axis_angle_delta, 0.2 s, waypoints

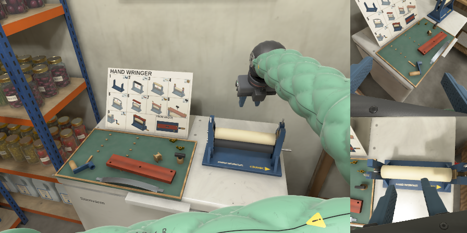R 567 -851 304, 45 -4 -89, -9 -100 -1, 40. L 693 -11 382, 18 -79 -59, -98 -19 -4, 110. Base. Camera -76 -567 735, 82 -5 -58, -10 -99 -6

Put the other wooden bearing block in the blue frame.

right position: 1.0 5.6 1.0; rotation: 0.07 -0.20 0.98 7.2
left position: 0.0 0.0 0.0; rotation: -0.60 -0.79 0.12 0.1
base: 0.0 0.0 0.0
